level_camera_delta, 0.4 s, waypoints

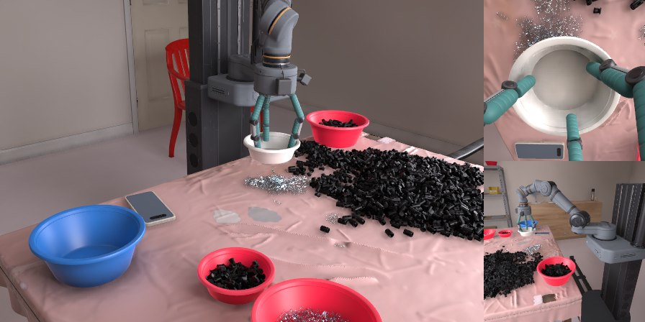R 80 401 1094, -1 100 0, 96 1 -28, 100. Base. Camera 1259, 1 38 93, 100 -2 0

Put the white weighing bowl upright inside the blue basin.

R499500500500500499501 B500498500
